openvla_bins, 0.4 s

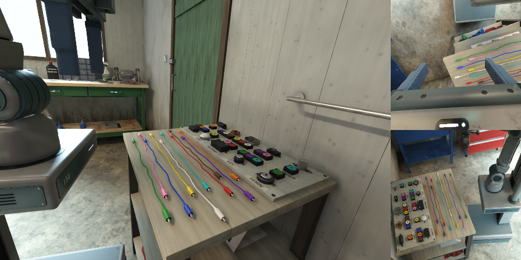R -167 -97 266, -7 95 31, -23 -32 92, 110. Base. Camera 318, 7 -95 -31

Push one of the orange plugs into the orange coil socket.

127 146 134 128 128 128 255 128 128 128
